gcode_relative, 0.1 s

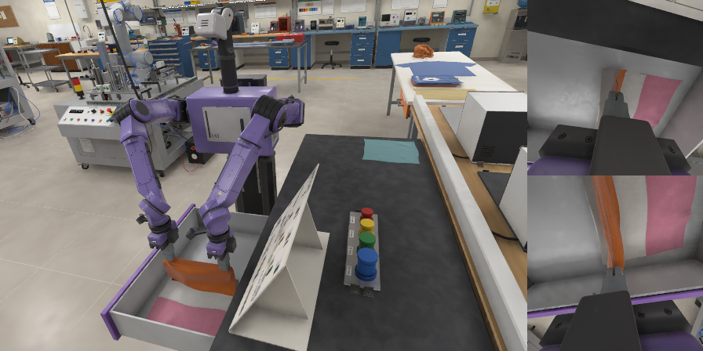R 556 -92 769, 0 0 -100, 100 -2 0, 2. L 562 111 769, 0 0 -100, 100 -2 0, 2. Base. Camera 1203 465 1502, -83 -26 -50, -26 96 -7

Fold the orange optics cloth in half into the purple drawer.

T1 G91 G1 X-6.9 Y0.3 Z-4.7 A0.0 B0.0 C0.0 S0.0
T2 G91 G1 X-6.8 Y0.5 Z-5.0 A0.0 B0.0 C0.0 S0.0
